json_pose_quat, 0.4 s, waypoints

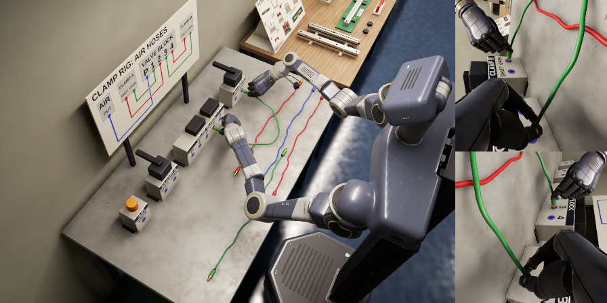R 644 -374 51, 66 -2 -75, 3 100 0, 0, tips 17 38 125, 18 56 127, 7 44 66, -10 41 58, -21 40 52. L 644 -121 53, 65 -2 -76, 3 100 0, 0, tips 15 -37 125, 16 -55 126, 6 -44 66, -10 -40 58, -21 -40 52. Base. Camera 151 768 1357, 27 -51 -82, -87 -49 2
{"right": {"position": [0.644, -0.374, 0.051], "rotation": [0.355, 0.015, 0.935, -0.006], "gripper": 0.000, "thumb": [0.017, 0.038, 0.125], "index": [0.018, 0.056, 0.127], "middle": [0.007, 0.044, 0.066], "ring": [-0.010, 0.041, 0.058], "little": [-0.021, 0.040, 0.052]}, "left": {"position": [0.644, -0.121, 0.053], "rotation": [0.347, 0.015, 0.938, -0.006], "gripper": 0.000, "thumb": [0.015, -0.037, 0.125], "index": [0.016, -0.055, 0.126], "middle": [0.006, -0.044, 0.066], "ring": [-0.010, -0.040, 0.058], "little": [-0.021, -0.040, 0.052]}, "base": [0.000, 0.000, 0.000]}

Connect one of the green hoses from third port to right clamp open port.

{"right": {"position": [0.660, -0.374, 0.053], "rotation": [0.358, 0.015, 0.933, -0.007], "thumb": [0.016, 0.056, 0.119], "index": [0.019, 0.038, 0.120], "middle": [0.006, 0.045, 0.063], "ring": [-0.010, 0.043, 0.056], "little": [-0.021, 0.041, 0.051]}, "left": {"position": [0.661, -0.117, 0.054], "rotation": [0.349, 0.013, 0.937, -0.006], "thumb": [0.016, -0.054, 0.119], "index": [0.019, -0.037, 0.119], "middle": [0.006, -0.045, 0.063], "ring": [-0.010, -0.042, 0.056], "little": [-0.021, -0.041, 0.051]}, "base": [0.000, 0.000, -0.001]}
